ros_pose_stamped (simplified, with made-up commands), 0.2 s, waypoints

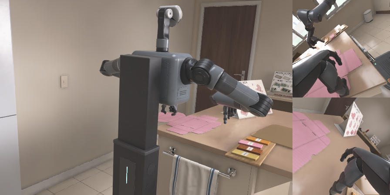R 535 -183 93, 2 -9 -100, 100 7 1, 55, tips 17 -9 123, 27 82 116, 6 44 75, -13 40 67. L 364 148 81, -1 0 -100, -13 99 0, 27, tips 18 -15 109, 26 -74 109, 6 -44 75, -13 -41 67. Base. Camera -1009 -811 557, 74 63 -22, 65 -75 5
right_pose: {position: {x: 0.5354, y: -0.1827, z: 0.0931}, orientation: {x: 0.680, y: 0.732, z: -0.025, w: 0.036}}
right_gripper: {position: 0.0554}
right_thumb: {thumb_x: 0.0169, thumb_y: -0.0088, thumb_z: 0.1232}
right_index: {index_x: 0.0270, index_y: 0.0823, index_z: 0.1156}
right_middle: {middle_x: 0.0056, middle_y: 0.0438, middle_z: 0.0749}
right_ring: {ring_x: -0.0131, ring_y: 0.0405, ring_z: 0.0667}
left_pose: {position: {x: 0.3643, y: 0.1483, z: 0.0811}, orientation: {x: 0.067, y: -0.998, z: -0.002, w: 0.005}}
left_gripper: {position: 0.0270}
left_thumb: {thumb_x: 0.0177, thumb_y: -0.0151, thumb_z: 0.1086}
left_index: {index_x: 0.0264, index_y: -0.0735, index_z: 0.1091}
left_middle: {middle_x: 0.0056, middle_y: -0.0438, middle_z: 0.0751}
left_ring: {ring_x: -0.0131, ring_y: -0.0405, ring_z: 0.0672}
base: {forward: 0.0000, left: 0.0000, turn_left: 0.000}

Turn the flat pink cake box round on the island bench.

right_pose: {position: {x: 0.5668, y: -0.1585, z: 0.0940}, orientation: {x: 0.672, y: 0.740, z: -0.018, w: 0.030}}
right_gripper: {position: 0.0536}
right_thumb: {thumb_x: 0.0170, thumb_y: -0.0089, thumb_z: 0.1233}
right_index: {index_x: 0.0270, index_y: 0.0782, index_z: 0.1095}
right_middle: {middle_x: 0.0056, middle_y: 0.0440, middle_z: 0.0748}
right_ring: {ring_x: -0.0129, ring_y: 0.0405, ring_z: 0.0666}
left_pose: {position: {x: 0.3649, y: 0.1479, z: 0.0743}, orientation: {x: 0.071, y: -0.997, z: -0.002, w: 0.006}}
left_gripper: {position: 0.0213}
left_thumb: {thumb_x: 0.0177, thumb_y: -0.0195, thumb_z: 0.1077}
left_index: {index_x: 0.0264, index_y: -0.0685, index_z: 0.1091}
left_middle: {middle_x: 0.0056, middle_y: -0.0438, middle_z: 0.0750}
left_ring: {ring_x: -0.0130, ring_y: -0.0405, ring_z: 0.0671}
